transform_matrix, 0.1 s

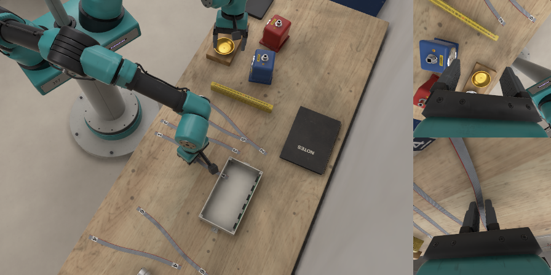R 763 47 22, 0 0 -100, 18 -98 0, 15. L 575 348 172, 22 -23 -95, -71 -70 1, 80. Camera 1109 -176 1144, -30 24 -92, 63 78 0
right matrix: 0.983 0.183 -0.001 0.763 0.183 -0.983 0.002 0.047 -0.001 -0.002 -1.000 0.022; gripper: 0.015
left matrix: 0.667 -0.714 0.216 0.575 -0.676 -0.701 -0.230 0.348 0.315 0.007 -0.949 0.172; gripper: 0.080

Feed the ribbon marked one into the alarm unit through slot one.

right matrix: 0.990 0.140 -0.012 0.763 0.140 -0.990 -0.004 0.049 -0.012 0.002 -1.000 0.018; gripper: 0.008
left matrix: 0.667 -0.714 0.216 0.575 -0.675 -0.701 -0.230 0.348 0.315 0.008 -0.949 0.172
